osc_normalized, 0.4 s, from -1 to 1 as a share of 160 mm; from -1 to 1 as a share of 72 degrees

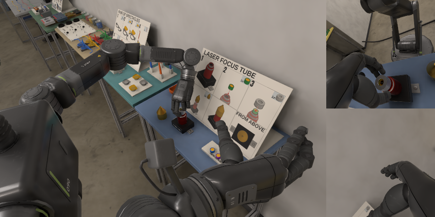R 470 -211 472, 59 79 -18, 80 -59 6, 96, tips 15 -12 123, 21 106 124, 4 106 125, -13 107 122, -28 104 102. L 476 282 99, 0 -2 -100, 71 70 -1, 38, tips 15 -20 124, 24 -73 126, 7 -73 125, -10 -40 66, -21 -39 60. Base. Camera 297 -415 756, 11 74 -66, 95 -27 -14

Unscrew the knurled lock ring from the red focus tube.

[-0.002, -0.005, 0.000, 0.000, 0.000, 0.000, -1.00, 0.000, 0.000, 0.000, 0.000, 0.000, 0.000, 0.000, 0.000, 0.000, 0.000, 0.000, 0.000, 0.000, 0.000, 0.000, 0.003, -0.007, 0.004, 0.000, -0.005, -0.593, 0.22, 0.000, 0.000, 0.000, 0.000, 0.000, 0.000, 0.000, 0.000, 0.000, 0.000, 0.000, 0.000, 0.000, 0.000, 0.000, 0.000, 0.000, 0.000]
